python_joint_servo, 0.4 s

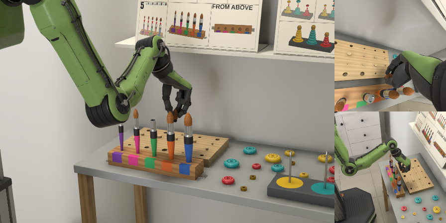R joints 8 19 107 -92 32, 482 -304 173, -15 1 -99, 83 -54 -13, 8, tips 15 34 124, 24 57 125, 6 57 126, -10 42 56. Torso joints 861. Base. Camera -969 -985 707, 85 42 -31, 43 -90 -3
arm.servo_j([0.145, 0.330, 1.861, -1.606, 0.566])
arm.gripper.move(0.008)
arm.move_thumb(0.015, 0.034, 0.124)
arm.move_index(0.024, 0.057, 0.125)
arm.move_middle(0.006, 0.057, 0.126)
arm.move_ring(-0.010, 0.042, 0.056)
torso.move(0.861)
base.move(0.000, 0.000, 0.000)

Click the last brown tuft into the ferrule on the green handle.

arm.servo_j([0.051, 0.264, 2.091, -1.704, 0.421])
arm.gripper.move(0.000)
arm.move_thumb(0.016, 0.053, 0.117)
arm.move_index(0.022, 0.048, 0.122)
arm.move_middle(0.006, 0.045, 0.119)
arm.move_ring(-0.010, 0.042, 0.057)
